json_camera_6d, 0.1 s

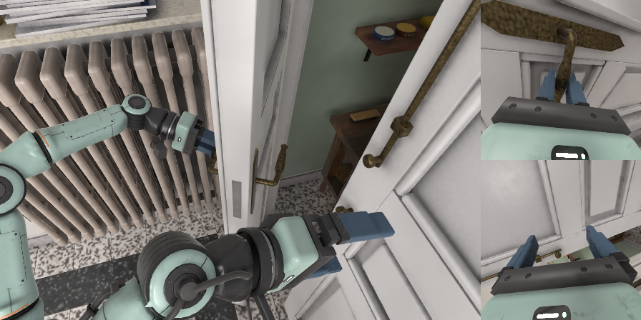R 142 108 374, 90 1 43, -33 65 69, 94. L -37 -25 712, 91 38 13, -33 52 79, 24. Camera 1633, 0 -61 -79
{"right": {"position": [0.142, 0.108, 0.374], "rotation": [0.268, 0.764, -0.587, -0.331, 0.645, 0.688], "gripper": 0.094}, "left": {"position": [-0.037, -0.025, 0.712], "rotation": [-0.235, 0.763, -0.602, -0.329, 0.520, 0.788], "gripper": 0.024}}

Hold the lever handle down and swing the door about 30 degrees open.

{"right": {"position": [0.143, 0.092, 0.387], "rotation": [0.285, 0.760, -0.584, -0.330, 0.650, 0.685], "gripper": 0.054}, "left": {"position": [-0.037, -0.025, 0.710], "rotation": [-0.244, 0.773, -0.586, -0.326, 0.504, 0.800], "gripper": 0.064}}
